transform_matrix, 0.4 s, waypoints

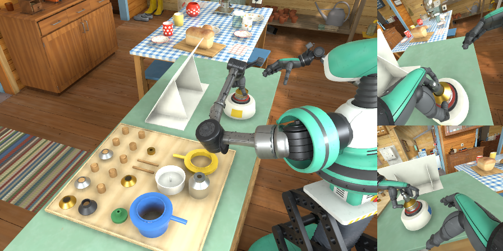R 612 -72 139, -28 71 -65, 92 39 4, 96, tips 15 -12 123, 21 106 124, 4 106 125, -13 107 122, -28 104 102. L 594 111 113, -11 -28 -95, -98 20 5, 35, tips 17 -13 112, 16 -80 109, 6 -46 61, -10 -43 56, -22 -42 51. Base. Camera -422 748 858, 73 -27 -63, -35 -94 0
right matrix: -0.279 0.920 -0.275 0.612 0.589 0.390 0.708 -0.072 0.759 0.036 -0.651 0.139; gripper: 0.096; thumb: 0.015 -0.012 0.123; index: 0.021 0.106 0.124; middle: 0.004 0.106 0.125; ring: -0.013 0.107 0.122; little: -0.028 0.104 0.102
left matrix: -0.177 -0.978 -0.109 0.594 -0.939 0.201 -0.280 0.111 0.295 0.053 -0.954 0.113; gripper: 0.035; thumb: 0.017 -0.013 0.112; index: 0.016 -0.080 0.109; middle: 0.006 -0.046 0.061; ring: -0.010 -0.043 0.056; little: -0.022 -0.042 0.051
base: 0.000 0.000 0.000

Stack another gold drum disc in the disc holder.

right matrix: -0.279 0.920 -0.275 0.612 0.589 0.390 0.708 -0.072 0.759 0.035 -0.650 0.139
left matrix: -0.178 -0.978 -0.108 0.593 -0.940 0.202 -0.274 0.110 0.290 0.053 -0.956 0.121; gripper: 0.036; thumb: 0.018 -0.013 0.112; index: 0.015 -0.082 0.112; middle: 0.006 -0.045 0.063; ring: -0.010 -0.042 0.057; little: -0.022 -0.042 0.052
